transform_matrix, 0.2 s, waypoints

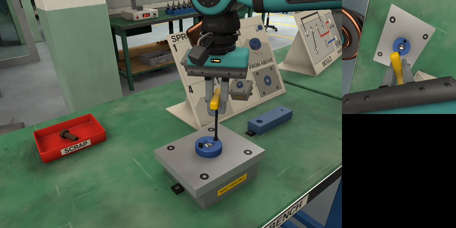R 682 52 171, 0 0 -100, 95 32 0, 15. Camera 457 479 422, 56 -68 -48, -79 -60 -7
matrix: -0.321 0.947 0.004 0.682 0.947 0.321 0.001 0.052 -0.001 0.004 -1.000 0.171; gripper: 0.015

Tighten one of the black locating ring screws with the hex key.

matrix: 0.628 0.778 -0.007 0.682 0.778 -0.628 -0.007 0.051 -0.010 -0.001 -1.000 0.172; gripper: 0.000
